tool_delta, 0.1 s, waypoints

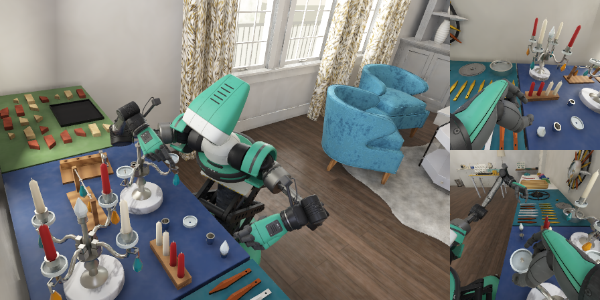R -144 650 972, 55 80 23, 36 2 -93, 43, tips 15 7 124, 15 85 125, 7 44 65, -10 42 57, -22 41 52. L 115 689 665, -49 72 49, 71 0 70, 14, tips 15 -26 124, 16 -68 126, 6 -43 74, -10 -40 66, -21 -39 59. Base. Camera 891, 5 52 85, 100 -9 0

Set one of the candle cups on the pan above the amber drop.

R500500499499499500501t500500500i500502500m500500508r500499505l501498505 L499500500501501499501t500500500i500500500m500500499r500500499l500500500 B500500500
